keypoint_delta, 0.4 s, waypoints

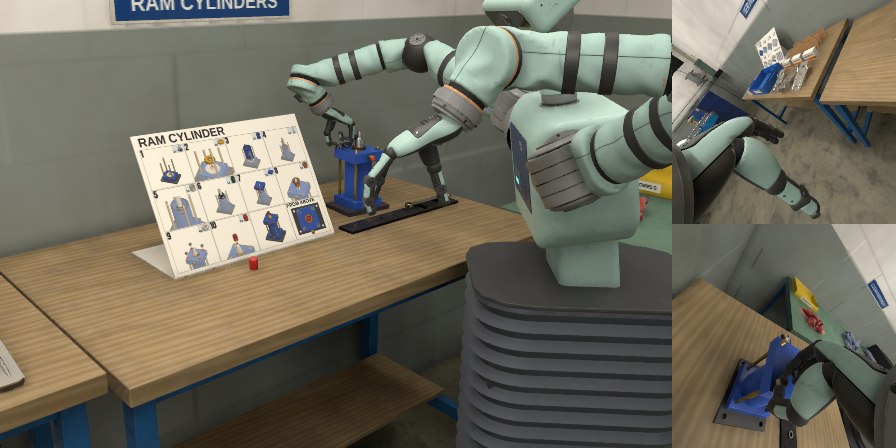R 17 418 1788, 0 100 0, 97 0 23, 4, tips 14 26 91, 15 49 92, 6 37 59. L 93 267 854, 0 100 0, 96 0 26, 81, tips 13 10 103, 18 -89 104, 3 -90 105. Base. Camera 576, 0 33 94, 100 -1 0

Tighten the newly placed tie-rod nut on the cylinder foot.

R500500501500500490502500509t500497500i500503500m500500498 L499500500501500500501500500 B500500500
